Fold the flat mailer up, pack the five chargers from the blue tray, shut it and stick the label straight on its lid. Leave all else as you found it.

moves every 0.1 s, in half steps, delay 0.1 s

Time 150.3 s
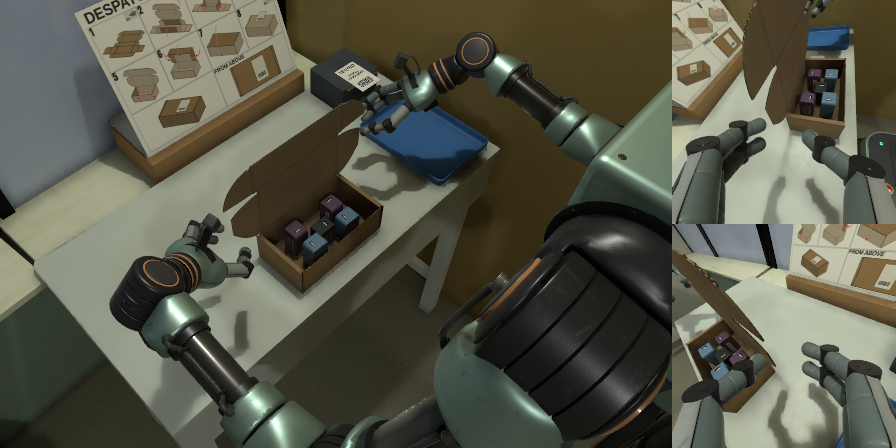C553 R523691456419557489497515599038t500472645i512527647m488527646e625664404 L463691382526560575588517456038t500528645i512473647m488473646e506661284

L479498502498468479500
L480498506498468479500
L484498508497468477500
L490498515499468476500
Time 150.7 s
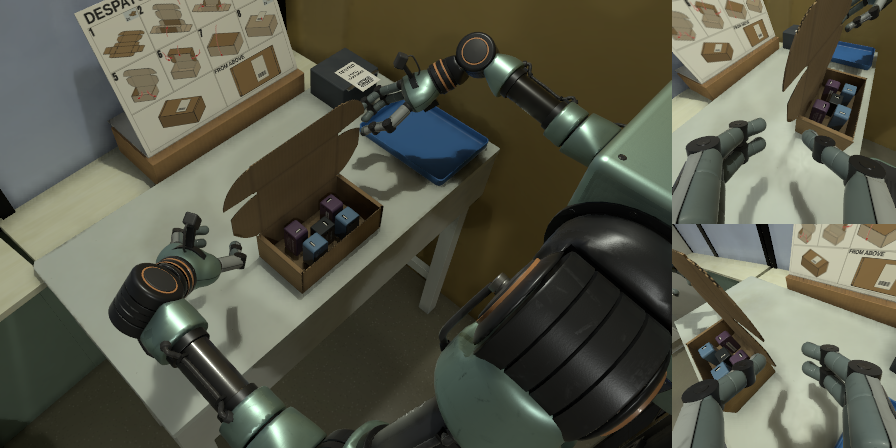C553 R523691456419557489497515599038t500472645i512527647m488527646e625664404 L458691384518558579597501477038t500528645i512473647m488473646e507661283

L497498520498470479500
L507500530499472480500
L515500537498478483500
L512500527499486489500
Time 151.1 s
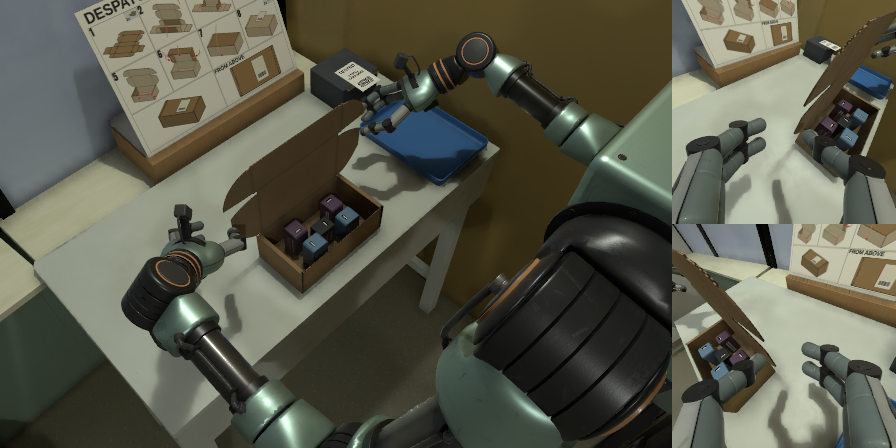C553 R523691456419557489497515599038t500472645i512527647m488527646e625664404 L458691389511557581599488495038t500528645i512473647m488473646e509662286

hold
hold
hold
hold
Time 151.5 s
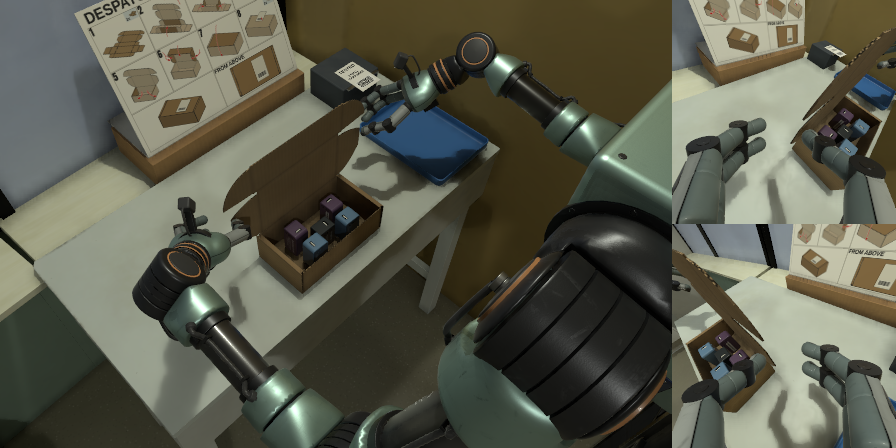C553 R523691456419557489497515599038t500472645i512527647m488527646e625664404 L459691391510557581599485499038t500528645i512473647m488473646e511663289

R475498475 L524498524
R449498450500502500500 L548498549
R438498438 L560498563
R442498442495506498500 L556498559500496496500
